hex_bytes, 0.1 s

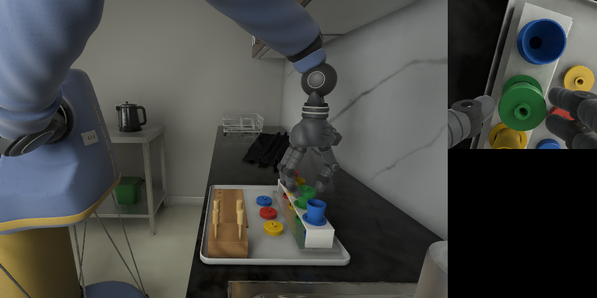R 216 246 551, 0 100 0, -97 0 -22, 53, tips 0 -39 177, 15 36 178, -15 36 178. Base. Camera 1219, 0 26 97, 100 -1 0

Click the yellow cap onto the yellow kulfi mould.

7FB8007F0800800800A26800800800800800800800800800800800800
